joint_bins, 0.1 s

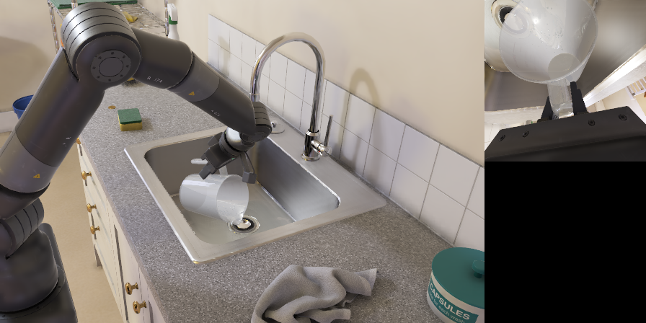R joints 39 30 44 110 15 62 60, 517 80 202, -23 54 -81, -92 -40 0, 22. Camera 105 -851 830, 41 76 -51, 89 -46 3

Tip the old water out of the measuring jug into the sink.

120 125 125 128 118 125 133 1
